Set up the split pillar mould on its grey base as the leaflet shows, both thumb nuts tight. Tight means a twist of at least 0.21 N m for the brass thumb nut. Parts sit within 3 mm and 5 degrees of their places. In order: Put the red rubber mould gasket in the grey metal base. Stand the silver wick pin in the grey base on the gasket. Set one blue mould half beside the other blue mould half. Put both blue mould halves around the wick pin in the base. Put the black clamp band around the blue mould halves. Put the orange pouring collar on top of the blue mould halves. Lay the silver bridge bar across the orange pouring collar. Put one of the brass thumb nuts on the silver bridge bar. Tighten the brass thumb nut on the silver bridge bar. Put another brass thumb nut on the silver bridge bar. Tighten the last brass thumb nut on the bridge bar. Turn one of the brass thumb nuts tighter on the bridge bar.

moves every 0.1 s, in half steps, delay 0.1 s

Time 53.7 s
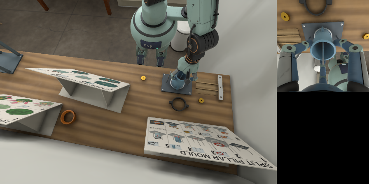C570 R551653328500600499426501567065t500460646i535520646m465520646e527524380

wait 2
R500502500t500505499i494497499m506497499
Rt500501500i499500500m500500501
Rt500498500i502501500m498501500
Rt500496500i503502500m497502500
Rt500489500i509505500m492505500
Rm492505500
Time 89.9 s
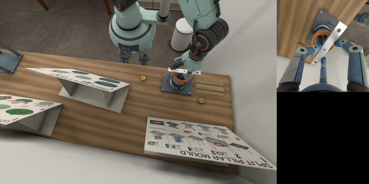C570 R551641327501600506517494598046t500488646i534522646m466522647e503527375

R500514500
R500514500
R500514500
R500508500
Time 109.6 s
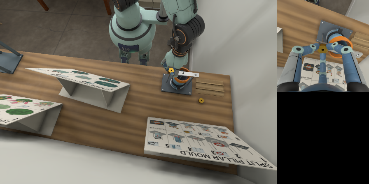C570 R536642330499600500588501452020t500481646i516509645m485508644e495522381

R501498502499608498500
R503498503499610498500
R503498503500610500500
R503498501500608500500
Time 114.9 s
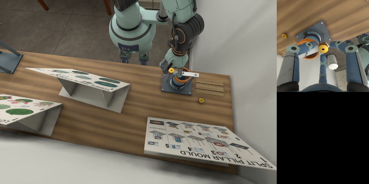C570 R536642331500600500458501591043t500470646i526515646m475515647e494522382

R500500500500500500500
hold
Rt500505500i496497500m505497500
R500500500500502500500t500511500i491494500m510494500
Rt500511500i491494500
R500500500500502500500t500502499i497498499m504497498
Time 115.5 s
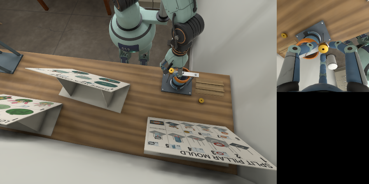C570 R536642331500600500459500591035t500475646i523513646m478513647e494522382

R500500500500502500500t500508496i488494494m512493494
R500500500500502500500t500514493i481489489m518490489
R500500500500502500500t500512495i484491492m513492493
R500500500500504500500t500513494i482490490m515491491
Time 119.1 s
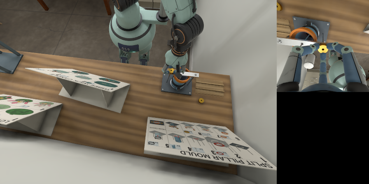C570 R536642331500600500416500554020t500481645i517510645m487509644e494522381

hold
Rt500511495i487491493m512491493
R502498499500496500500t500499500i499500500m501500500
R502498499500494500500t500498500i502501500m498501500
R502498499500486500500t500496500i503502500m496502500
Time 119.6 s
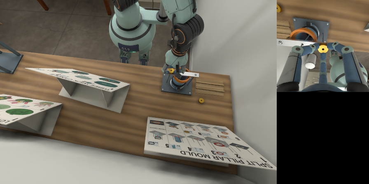C570 R536642331500600500416500554023t500480645i519511646m486510645e494522381

R502500499499452498500t500492500i505503499m492504500
R499500498499414498500t500493501i506503500m490505501
R497500499500396500500t500495501m492503501
R500500500500392500500t500498501
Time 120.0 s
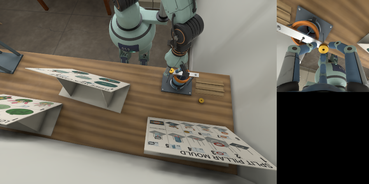C570 R536642331501600500401501512038t500473646i524514646m478514645e494522381

R500500500500392500500
R500500500500394500500m499501501
R500500500500392500500t500499500
R500500500500390500500
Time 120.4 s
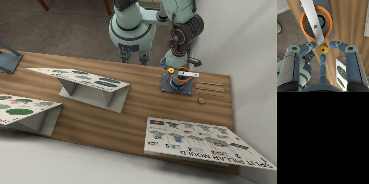C570 R536642331500600500423500436042t500471647i526515646m475515646e494522381

R499500498500392500500
R499500498500392500500
R500500500501392502500
R502500499501392502500
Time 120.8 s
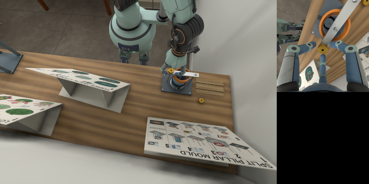C570 R536642331500600500494500400043t500470647i526515646m474515647e494522381

R502500499500394500500
R500500500502394499500
R500500500500392500500
R502500499500392500500
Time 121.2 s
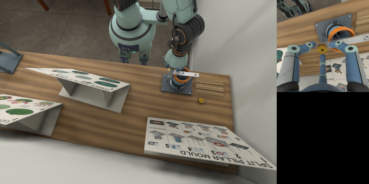C570 R536642331500600500568500426043t500470647i526515646m474515647e494522381

R500500500500392500500
R500500500501390502500
R500500500501390502500
R501500502500392500500
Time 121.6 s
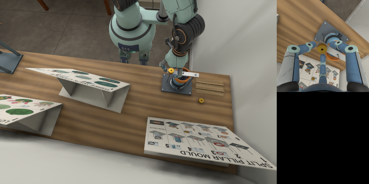C570 R536642331499600500600501499043t500470647i526515646m474515647e494522381

R501500502500394500500
R500500500500392500500
R500500500500392500500
R500500500500394500500
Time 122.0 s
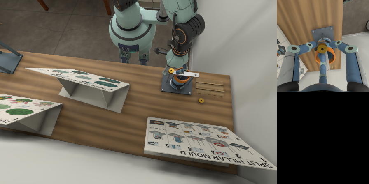C570 R536642331500600500570500572043t500470647i526515646m474515647e494522381

R501500502500392500500
R498500501500390500500
R498500501500392500500
R500500500500400500500
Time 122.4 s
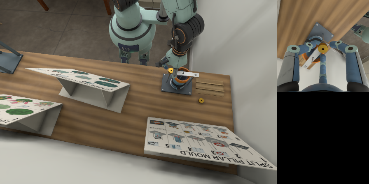C570 R536642331500600500496500600043t500470647i526515646m474515647e494522382

R500500500500438500500
R500500500500478500500
hold
hold
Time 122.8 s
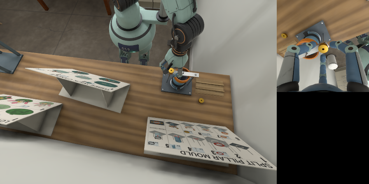C570 R536642331500600500459500591043t500470647i526515646m474515647e494522382

R500500500500502500500t500506500i496498501m505497500
R498500501t500512500i491495501m510494500
R498500501500502500500i490494500m510494500
R500500500500504500500t500504499i495497498m505497498
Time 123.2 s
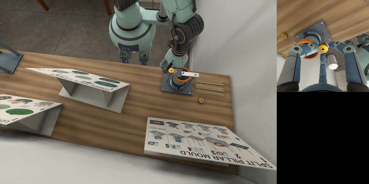C570 R536642331500600500459500591030t500478647i521512647m480512647e494522382

R500500500t500509495i487493493m512493493
R500500500500502500500t500513493i484491490m515491491
R500498500500502500500i484491491
R500498500500510500500t500514493i483490490m515491491
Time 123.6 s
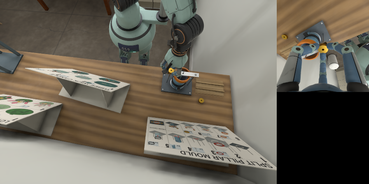C570 R536642331500600500461500592022t500480646i518510645m485509645e494522381

R500498500500546500500i482490490m516491491
R500498500500586500500t500515493
R500498500500606500500t500516492i480489488m517489489
R500496500500606500500t500518491i477488486m520488487
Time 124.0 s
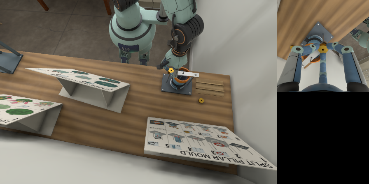C570 R536642331500600500505500600021t500481645i518509645m486509644e494522381

R501496502500606500500t500520489i475487483m522486484
R501498502500608500500t500521488i474486482m524485483
R500498500500608500500i474487483
R502496499500608500500
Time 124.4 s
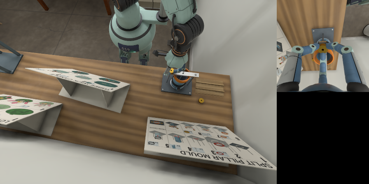C570 R536642331500600500575500566021t500481645i517509645m486508644e494522381

R503496501500608500500
R501496502500608500500
R500496500500608500500
R502496499500610500500
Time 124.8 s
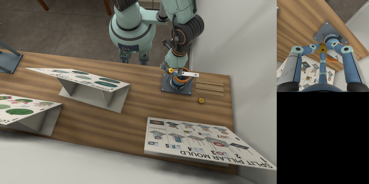C570 R536642330500600500600500491021t500481645i517508645m485508644e494522381

R502496499500610500500
R500496500500608500500
R501496502499608498500
R503496501499608498500
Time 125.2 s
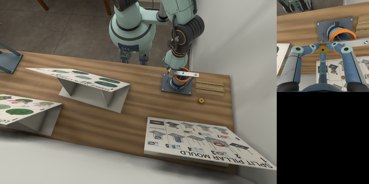C570 R536642330499600500561501421021t500481645i517508645m485508644e495522381

R500496500500608500500
R500496500500608500500
R503496501500608500500
R503496501500610500500
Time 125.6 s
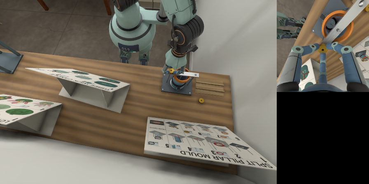C570 R535642331500600501486501401021t500481645i517509645m485509645e494522381

R503496501498610501500
R501496502498608501500
R500496500499608498500t500520489i475488484m524484482
R500496500499608498500
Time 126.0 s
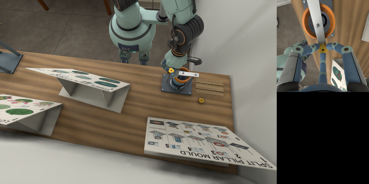C570 R535642331500600500418500443021t500481645i517509645m485509645e494522381

R503496501500606500500
R503496501500608500500
R501496502498608501500
R501496502498602501500
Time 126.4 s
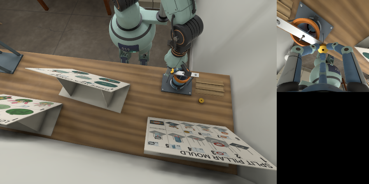C570 R536642331501600500402501521021t500481645i516510645m485508645e494522381

R500496500500562500500
R500496500500522500500
Rt500518491i478488486m522486484
Rt500513494i483491491m517489489
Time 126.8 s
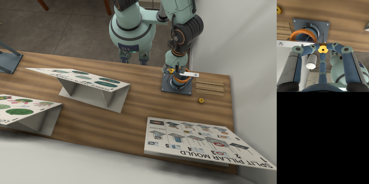C570 R536642331500600500417500556021t500481645i516510645m485508644e494522381

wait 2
R500494500i483490490
R500492500
Rt500515493i481489489m519489488
Rt500518491i479488487m521488486
Rt500520489i476486484m524486483
Rt500521489i475486483m525486482
R500500500
hold
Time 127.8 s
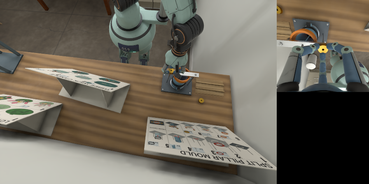C570 R536642331500600500417500556021t500481645i517510645m485508645e494522381

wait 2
Rt500512494i484490491m516491490
Rt500502499i497498499m503498499
Rt500498500i501501500m499501500
Rt500497500i503502500m497502500
Rt500492500i507504500m493504500
Rt500490500i509505500m490506501
Rt500492501i507504501
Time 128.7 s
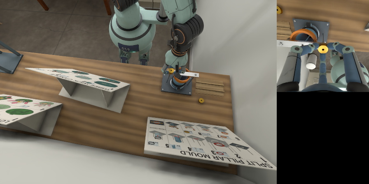C570 R536642331500600500417500556029t500477646i520512646m482510645e494522381

hold
hold
hold
hold
hold
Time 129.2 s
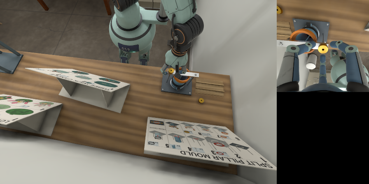C570 R536642331500600500417500556046t500469647i527516647m473515646e494522381

R500502500
hold
R498502501
hold
R500500500
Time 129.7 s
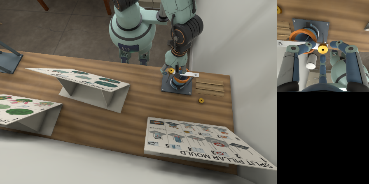C570 R535643331500600500417500556046t500469647i527516647m473515646e494522381

Rt500501500i499499500m501500501
R500484500t500503499i496497498m503498499
R502466499t500501500i499499500m501500500
R508450485
R516444465501496502500
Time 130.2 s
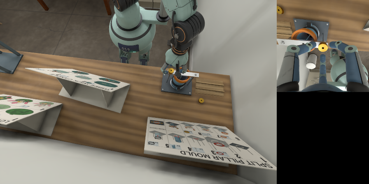C570 R536639331500600500417500556042t500471646i524514646m475514646e493521383

R532460443501494502500
R549486425500492500500
R562508419500490500500
R568522425500488500500
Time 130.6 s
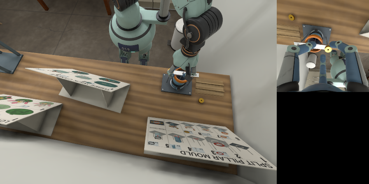C570 R542631320500600500415500552043t500470647i526515647m475515646e497524379

R572532437500488500500
R575542444497490499500
R576550455497490499500
R578558462497488499500
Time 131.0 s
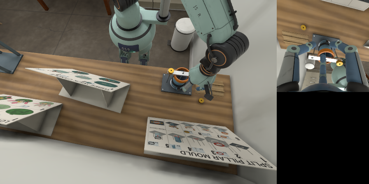C570 R558637305499600500411499545043t500470647i526515647m475515646e509536365

R578566475499488498500
R576572488499488498500
R567574499497490499500
R557572509497492499500
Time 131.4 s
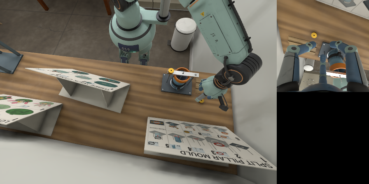C570 R574651300499600501407499537043t500470647i526515647m475515646e521551357

R538560509499494498500
R518546505
R505528503
hold
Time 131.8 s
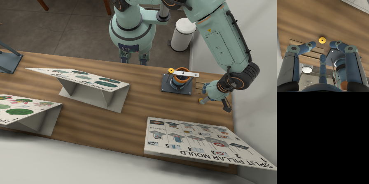C570 R583664301499600500406499533043t500470647i526515647m474515646e528561355

hold
hold
hold
R500516500
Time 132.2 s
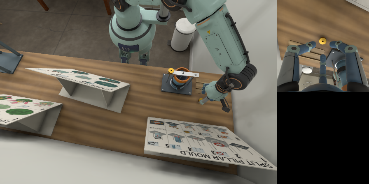C570 R583665301500600500406500533043t500470647i526515647m475515646e529561355

R501532502
R501548502
R500554500498500501500
R500548500
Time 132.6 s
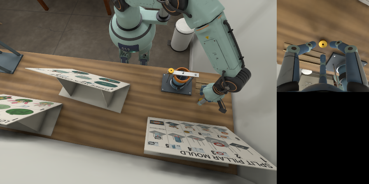C570 R583673301500600500406500533043t500470647i526515647m475515646e530564354

R500532500
R498516501
hold
hold
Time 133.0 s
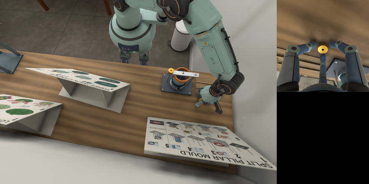C570 R583679301500600500406500533043t500470647i526515647m475515646e531568353

hold
Rt500506500i495497500m504497501
Rt500511500i490494500m509494501
Rt500502499i497498499m502499499
Rt500509497i488493495m512493495
